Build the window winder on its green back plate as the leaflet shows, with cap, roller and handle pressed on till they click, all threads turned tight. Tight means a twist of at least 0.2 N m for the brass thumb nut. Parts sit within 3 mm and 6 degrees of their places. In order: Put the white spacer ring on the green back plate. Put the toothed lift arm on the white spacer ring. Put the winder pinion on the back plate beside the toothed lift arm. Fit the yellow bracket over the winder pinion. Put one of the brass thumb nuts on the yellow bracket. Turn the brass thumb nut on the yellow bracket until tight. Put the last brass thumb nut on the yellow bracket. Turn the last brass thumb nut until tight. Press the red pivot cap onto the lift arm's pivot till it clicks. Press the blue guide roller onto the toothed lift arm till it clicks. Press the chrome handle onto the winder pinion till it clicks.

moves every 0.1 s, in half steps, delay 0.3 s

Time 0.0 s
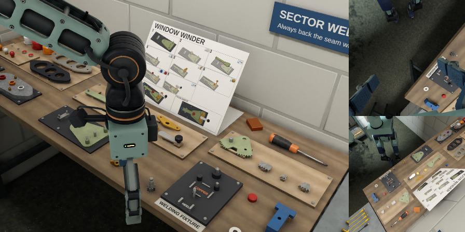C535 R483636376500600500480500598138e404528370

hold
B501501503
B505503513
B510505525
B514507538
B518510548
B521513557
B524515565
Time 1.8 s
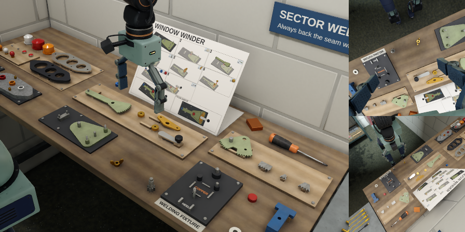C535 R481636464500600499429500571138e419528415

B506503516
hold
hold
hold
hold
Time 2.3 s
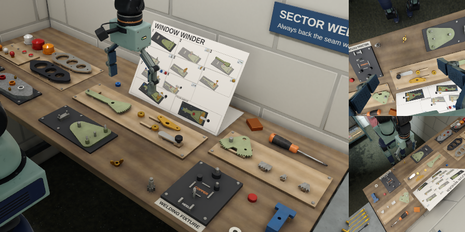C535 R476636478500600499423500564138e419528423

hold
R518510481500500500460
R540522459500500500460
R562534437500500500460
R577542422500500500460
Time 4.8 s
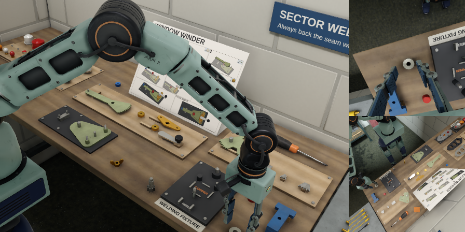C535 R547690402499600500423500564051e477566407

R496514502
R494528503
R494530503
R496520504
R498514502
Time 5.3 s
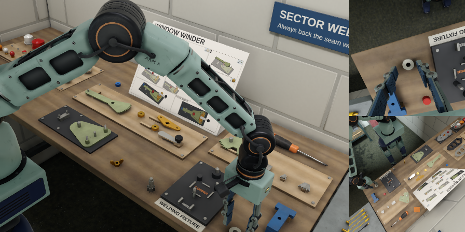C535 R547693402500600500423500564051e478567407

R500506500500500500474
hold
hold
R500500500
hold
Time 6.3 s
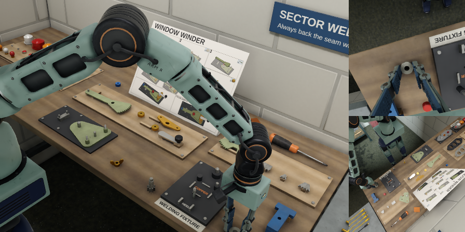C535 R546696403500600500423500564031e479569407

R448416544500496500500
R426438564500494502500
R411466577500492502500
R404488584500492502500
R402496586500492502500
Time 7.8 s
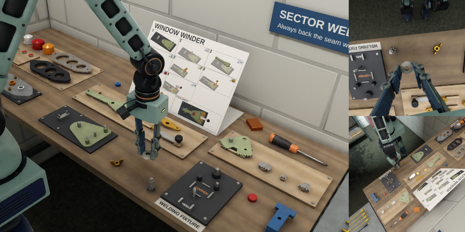C535 R483676458500600499412501548031e438535431

R402502586500492500500
R404500584502492502500
R404500584502492502500
R403500584502492502500
R403506584500490502500
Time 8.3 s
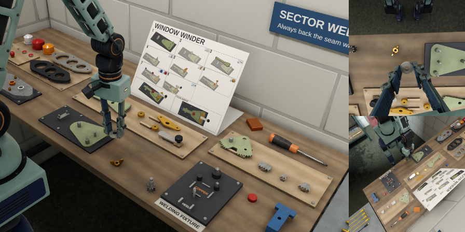C535 R457676482501600499409501542031e427534440

R409512579500492502500
R422522570502494500500
R439530553502494500500
R465534531
R487532513
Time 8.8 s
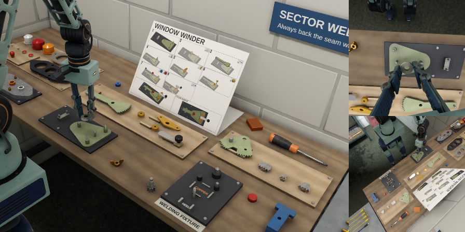C535 R432679504501600499406501535031e419538453

R498520504
hold
hold
hold
R502500500
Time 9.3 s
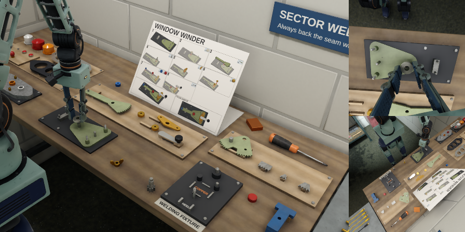C535 R427685508500600500406500533031e419542460

R502504500
R502510500
R502512500
R502510500
R500510500
R500512500
R500512500
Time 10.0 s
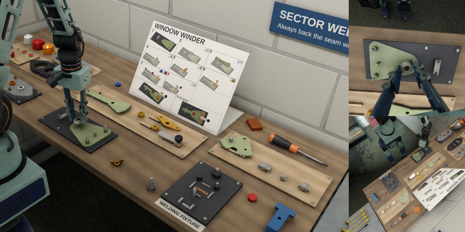C535 R427687508500600500406500533031e420543461

R500510500
R500510500
R500510500
R500510500
R500510500
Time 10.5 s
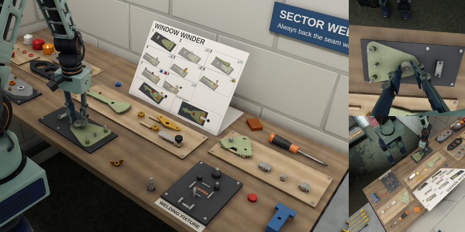C535 R427690508500600500406500533031e420545463

R500508500
hold
R500502500
hold
R500502500502500500510
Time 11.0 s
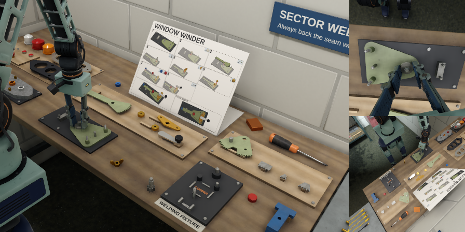C535 R427692508500600500406500533031e420546465

R500502500500500500509
hold
hold
hold
R500484500
R500462500500498500504
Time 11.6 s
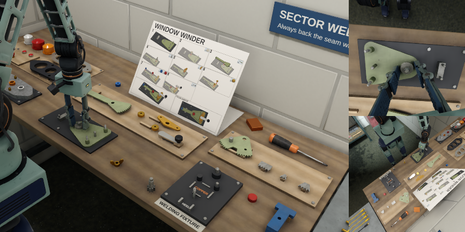C535 R427692508500600500406500533040e420546465

R507440517502484500500
R517428540500464500500
R529440563498444500500
R533468579498428500500
R539488590500420500500
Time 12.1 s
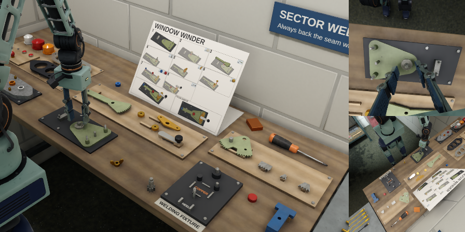C535 R428683511500600501403500524044e421541458

R539498588500420500500
R539504586502420500500
R537510585502420500500
R532522573502432500500
R525536558502446498500
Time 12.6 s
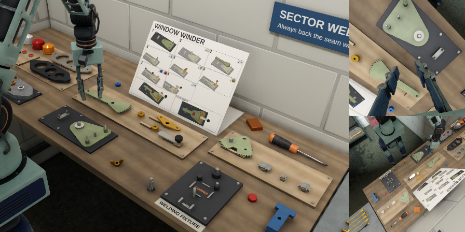C535 R438676533500600499410499456044e433552467

R515540537502466498500
R505534516
R502522504502496500500
hold
hold
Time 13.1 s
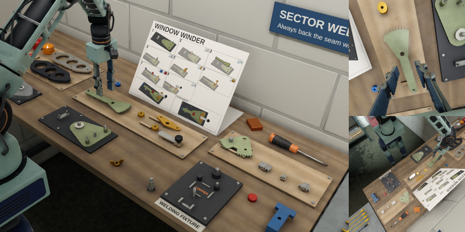C535 R445684549500600499442499419044e439566476

hold
hold
R500514500500502500500
R502528498
R502530498
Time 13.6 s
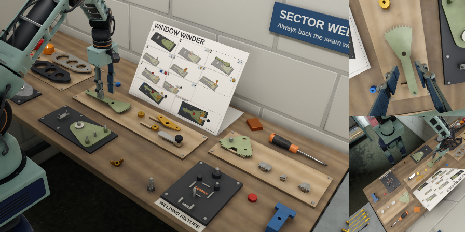C535 R445686549500600500443500418044e440566476

R500522498
R500512500
R500506502500500498474
hold
hold
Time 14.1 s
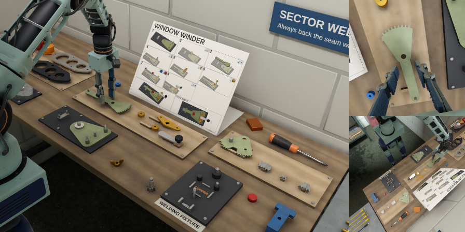C535 R445692548499600500442500418044e440569478

hold
hold
hold
R500496498
R500474498500500500490
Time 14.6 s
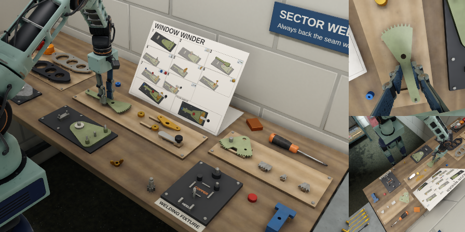C535 R445692548500600500442500418026e440569478

R495448494
R479430468500502500500
R459428438500504500500
R443450417500504500500
R436478406498504502500
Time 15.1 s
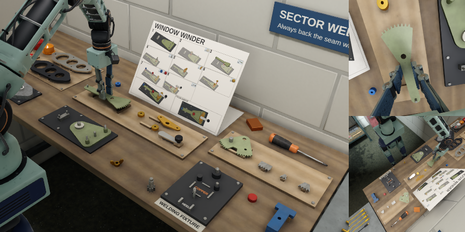C535 R443683545500600500442500419026e438562473

R434500400498504502500
R436512404498504500500
R448530423
R464544447496502500500
R482542472
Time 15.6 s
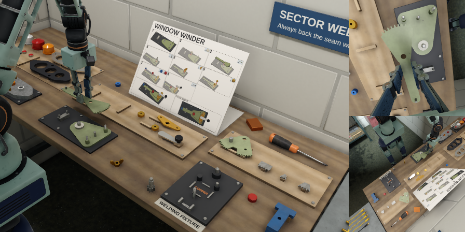C535 R426677521500600501438501421026e429544458

R493532489
R498516498
R500504500
hold
hold
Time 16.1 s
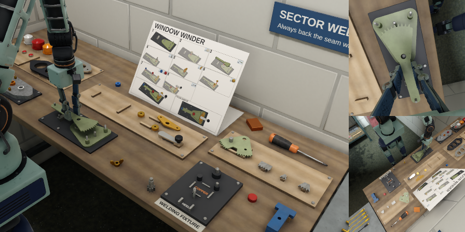C535 R421687513500600500438500422026e427545461

R500500502
R498502502
R498504502
R500506502502500500500
R500508500
R500508498
R500508500
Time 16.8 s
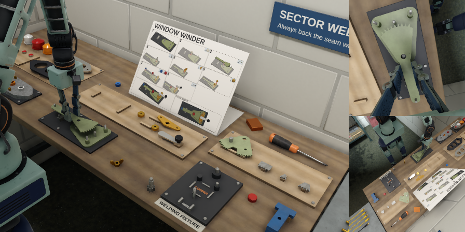C535 R421688513500600500438500422026e427546462

R500508500
R500508500
R500508500
hold
R500502500
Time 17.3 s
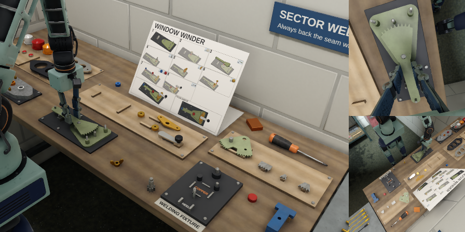C535 R421690513500600500438500422026e427547464

hold
hold
R500498500
hold
hold
hold
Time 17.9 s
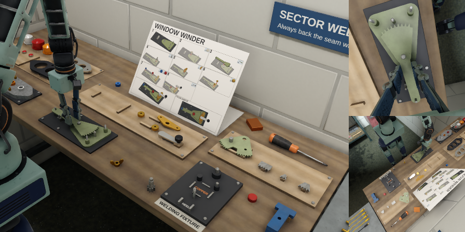C535 R421691513500600500438500422026e427548464

R500500500500500500510
R500500500500500500508
hold
hold
R500492500
R500468498
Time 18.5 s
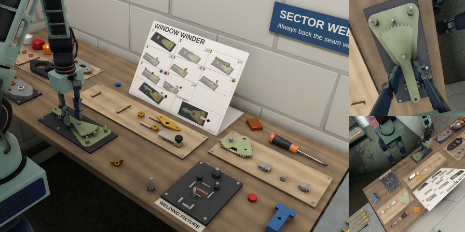C535 R421691513500600501438500422034e427548464

R511446487
R537436461500502502500
R564444437500506502500
R579466420498506500500
R584484413498506500500
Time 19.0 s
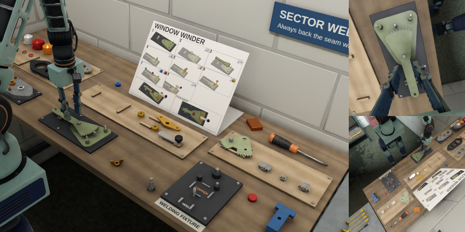C535 R424681510500600501437501422034e428541455

R586496413498506500500
R590500411498506500500
R590500411498506500500
R588500411500508500500
R586500413500508500500
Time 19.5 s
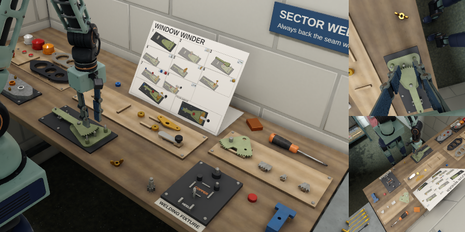C535 R447676487500600501433500426034e432535437

R588500411498506498500
R590500411498506498500
R586500413498506500500
R586502411498506500500
R579504418498506498500
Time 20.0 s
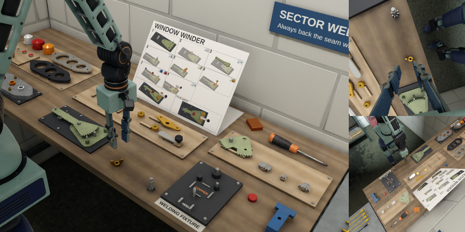C535 R471676462499600501428500431034e438534424

R568508432498506498500
R553512448
R533518467498502498500
R515518487500502498500
hold
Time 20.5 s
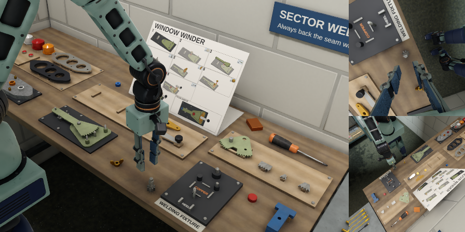C535 R491678442499600500425500434034e446537414

R500502500
hold
R500500500
R498506500
R492520501
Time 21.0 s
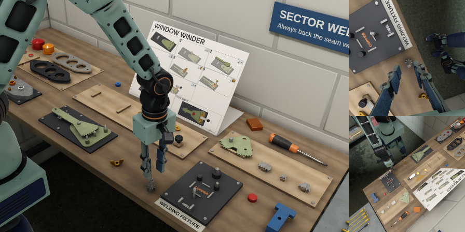C535 R493680440500600501424500435034e449538414

R488532501498500500500
R494538501
R498538500
R500530498
R500520500
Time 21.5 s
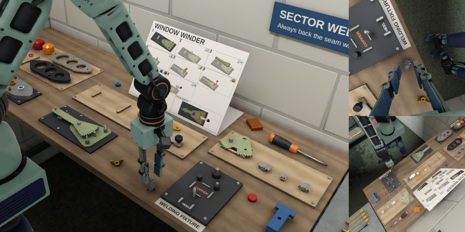C535 R491686440500600500424500435034e452541416

R500510502
R500504500500500500474
hold
hold
hold
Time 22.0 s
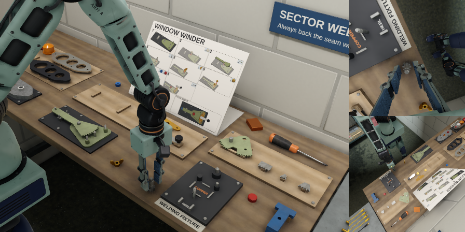C535 R491691440500600500424500435032e456544418

hold
hold
R500490502
R498464502
R489438511
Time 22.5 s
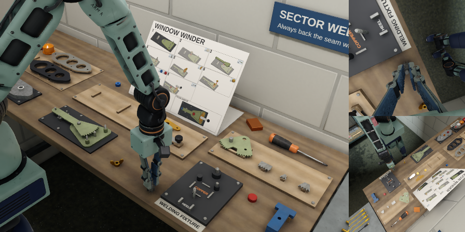C535 R491691440500600500424500435013e456544418

R469418533500498500500
R449424558
R429448580500496502500
R420474594
R417490597500496502500
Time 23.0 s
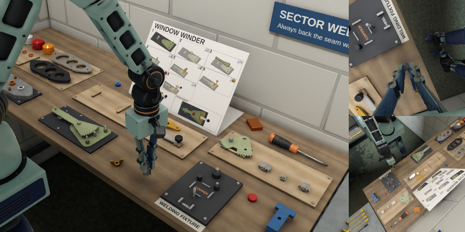C535 R485675447501600500424500434013e441534417

R415498597502496502500
R413500599502496500500
R416504595502496500500
R418508593502496502500
R424518588
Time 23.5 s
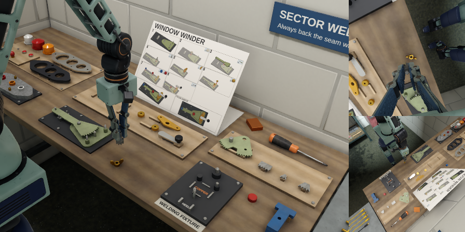C535 R462671473500600499427500432013e432532428

R438530573502498500500
R455538552502498500500
R478538526
R493530509
R500514502
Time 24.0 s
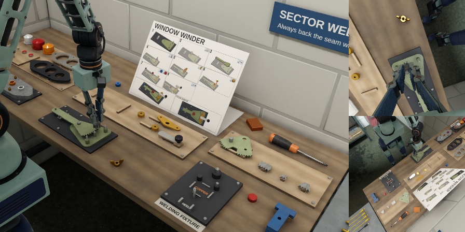C535 R444678494500600499429500430013e433537443

hold
R500500498
hold
hold
R500502498500502500500
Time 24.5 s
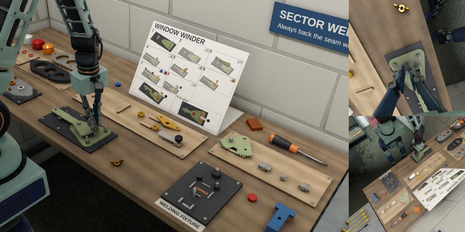C535 R443682496500600500429500430013e434539446

R498506496500506500500
R498510498
R500510500
R502510500
R500510500
R500512500
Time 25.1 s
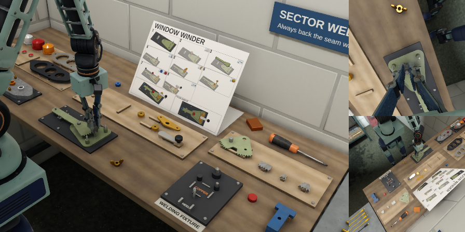C535 R443683495500600500427500432013e434540447

R500512500
R500510500
R500510500
R500510500
R500508500
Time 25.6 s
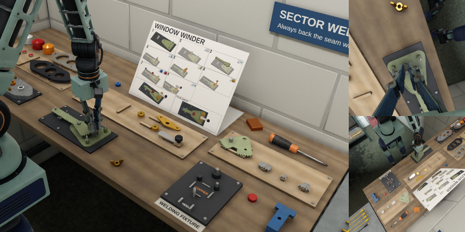C535 R443686495500600500427500432013e435541450

hold
hold
R500502500500500500510
R500502500500500500509
hold
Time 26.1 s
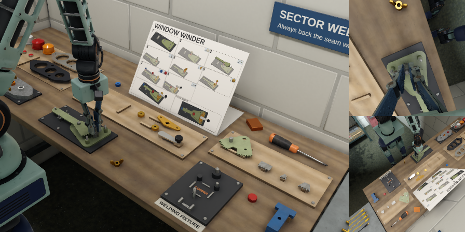C535 R443688495500600500427500432013e436542451

hold
R500490500
R500464500
R516446505500498500522
R559448519
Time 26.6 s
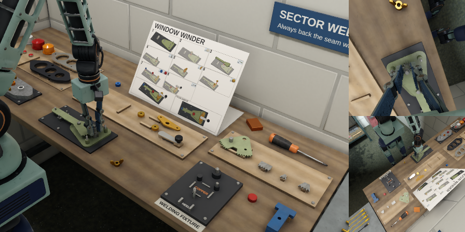C535 R443688495500600500427500432022e436542450

R598462532500496502500
R615480538
R619494540500496500500
R623498543500496498500
R625502543500494498500
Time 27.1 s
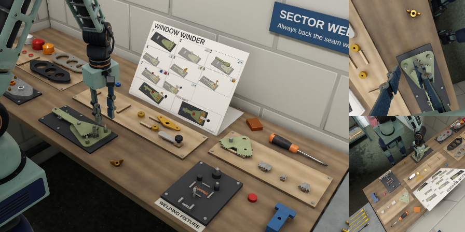C535 R458676500499600500429499430044e442542444

R623508541
R611516538500496498500
R594528532502496498500
R566536524
R535538513
